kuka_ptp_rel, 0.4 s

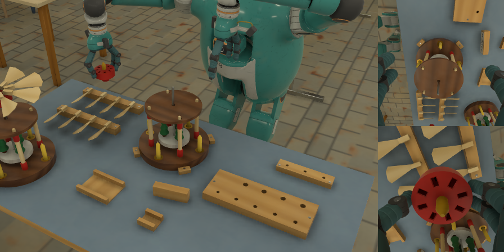R joints 73 83 -39 108 95 -102 -122, 448 -338 975, -2 0 -100, -97 25 2, 66, tips 0 -41 145, 12 41 147, -12 42 146. L joints 132 64 -81 99 -60 96 67, 449 128 1133, 0 -4 -100, 100 5 0, 115, tips 0 67 146, 12 -66 147, -12 -65 147. Torso joints 440. Base. Camera 1420 624 1709, -68 -43 -59, -53 85 0

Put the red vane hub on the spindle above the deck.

R: PTP_REL {A1 19.22, A2 -7.09, A3 -12.43, A4 0.50, A5 5.75, A6 -2.15, A7 -0.66}
R: GRIP(50.8)
R: SET_thumb({thumb_x 0.0, thumb_y -1.1, thumb_z -0.1})
R: SET_index({index_x 0.0, index_y 1.1, index_z 0.8})
R: SET_middle({middle_x 0.0, middle_y 1.1, middle_z 0.8})
L: GRIP(114.9)
